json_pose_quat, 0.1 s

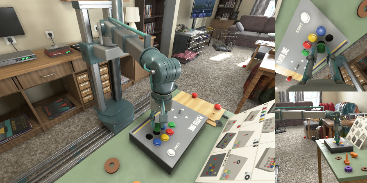R 813 -356 111, 0 0 -100, -74 -67 0, 24. Base. Camera 1004 -672 513, -57 60 -57, 72 69 1
{"arm": {"position": [0.813, -0.356, 0.111], "rotation": [0.001, 0.914, -0.405, -0.001], "gripper": 0.024}, "base": [0.000, 0.000, 0.000]}

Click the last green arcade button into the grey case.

{"arm": {"position": [0.813, -0.356, 0.106], "rotation": [0.001, 0.914, -0.406, -0.001], "gripper": 0.012}}
